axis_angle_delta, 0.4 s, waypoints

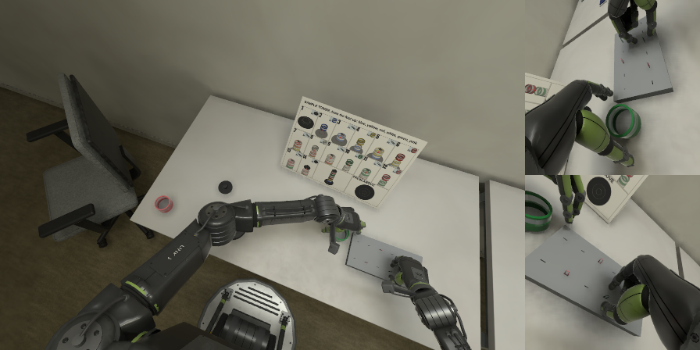R 422 -394 40, 0 1 -100, 100 -2 0, 11, tips 15 28 124, 15 66 125, 6 43 74, -10 40 66, -21 40 59. L 492 -204 50, -1 0 -100, -37 93 0, 96, tips 15 12 123, 24 -106 124, 7 -106 125, -10 -41 66, -21 -39 59. Base. Camera 224 -10 877, 41 15 -90, 35 -94 0

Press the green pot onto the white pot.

right gripper: 1.1; thumb: 0.0 0.0 0.0; index: 0.0 0.0 0.0; middle: 0.0 0.0 0.0; ring: 0.0 0.0 0.0; little: -0.1 0.0 -0.1
left position: -0.4 -0.2 -1.1; gripper: 7.4; thumb: 0.0 -1.7 0.1; index: 0.0 1.6 0.1; middle: 0.0 1.3 0.0; ring: 0.0 0.0 0.0; little: 0.0 0.0 0.0
base: 0.0 0.0 0.0
